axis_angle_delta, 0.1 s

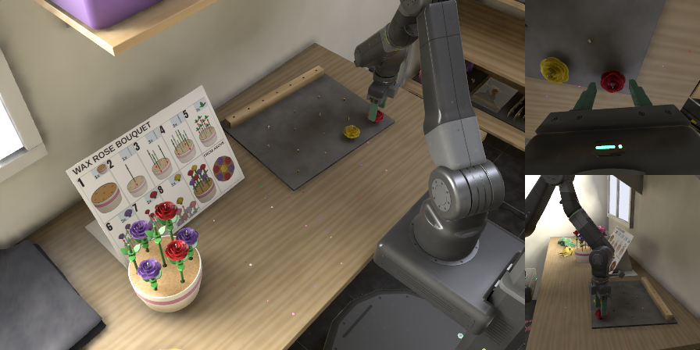R 467 -308 880, 0 0 -100, 18 -98 0, 60. Base. Camera -121 824 1988, 45 -47 -76, -72 -69 0

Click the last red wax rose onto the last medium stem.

position: 0.0 0.0 -1.4
base: 0.0 0.0 0.0
